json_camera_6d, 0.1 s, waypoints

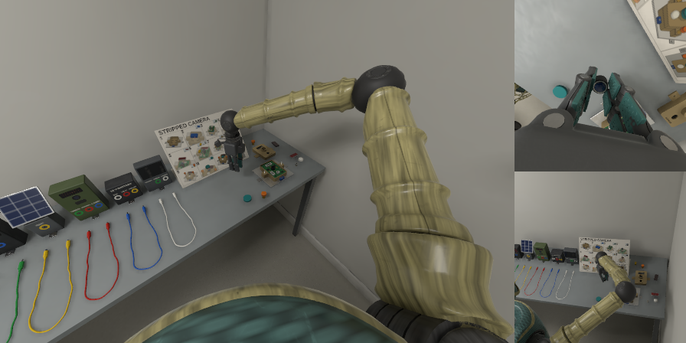R -105 -29 843, 0 74 67, 36 -63 69, 23. Base. Head -14 42. Camera 653, 0 -74 -67
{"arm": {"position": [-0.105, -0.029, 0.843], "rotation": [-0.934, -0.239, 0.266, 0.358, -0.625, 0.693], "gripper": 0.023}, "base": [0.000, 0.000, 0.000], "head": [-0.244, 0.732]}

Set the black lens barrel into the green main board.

{"arm": {"position": [-0.074, -0.034, 0.851], "rotation": [-0.980, -0.133, 0.148, 0.199, -0.656, 0.728], "gripper": 0.012}, "base": [0.000, 0.000, 0.000], "head": [-0.240, 0.732]}
